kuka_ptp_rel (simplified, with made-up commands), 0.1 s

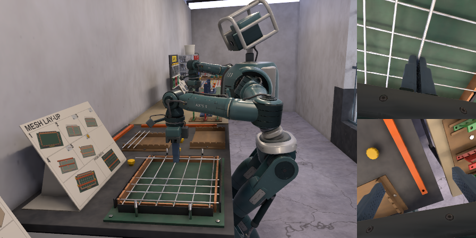R joints 109 82 -93 126 -78 102 -123, 329 -339 160, -1 -1 -100, -19 -98 1, 110. L joints 123 100 -118 118 87 -96 19, 315 460 81, 1 0 -100, 0 -100 0, 3. Torso joints 316. Base. Camera 146 1391 436, 16 -96 -22, -99 -15 -5

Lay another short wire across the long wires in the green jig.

L: PTP_REL {A1 -0.51, A2 0.08, A3 -0.39, A4 0.01, A5 -0.38, A6 0.82, A7 -0.06}
L: GRIP(0.0)
